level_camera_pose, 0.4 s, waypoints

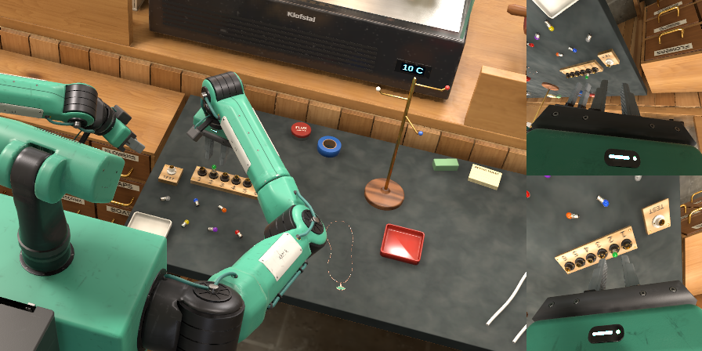R 6 1446 1446, -3 100 3, -90 -4 44, 26. L -178 1389 1415, 49 81 33, -63 6 78, 23. Camera 1524, 6 72 69, 100 -8 0
R501862611497600503410496544026 L455847604549581533437506578023

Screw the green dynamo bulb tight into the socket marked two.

R500868612500600500410500544026 L438839602542587528437505577023
